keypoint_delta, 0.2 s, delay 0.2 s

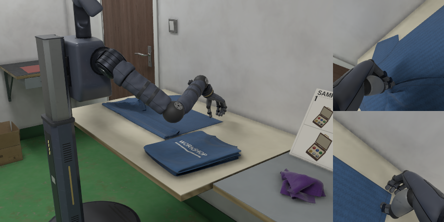R 239 646 1832, 2 100 1, 81 -2 58, 34, tips 15 23 124, 21 71 125, 4 71 125, -12 72 121, -28 74 109. L -168 634 2133, 0 100 0, -82 0 -58, 0, tips 12 -47 124, 22 -48 125, 1 -50 127, -12 -47 121, -27 -49 109. Base. Camera 1489, -1 32 95, 100 2 0

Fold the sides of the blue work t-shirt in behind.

R500500500496500497504500502t500499500i500500500m499500500r500500500l500500500 L514503511484499490484502490t507470486i497517492m503511494r500500500l500500500 B500500500
